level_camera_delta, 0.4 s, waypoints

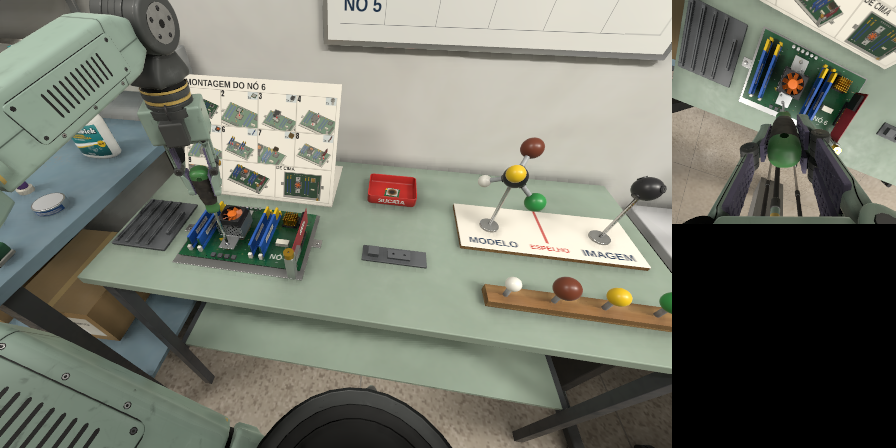R -243 327 423, 0 100 0, 97 0 25, 31. Base. Head 9 46. Camera 530, 0 72 70, 100 0 0

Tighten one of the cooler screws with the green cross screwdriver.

R501501504500389501491 B500500500
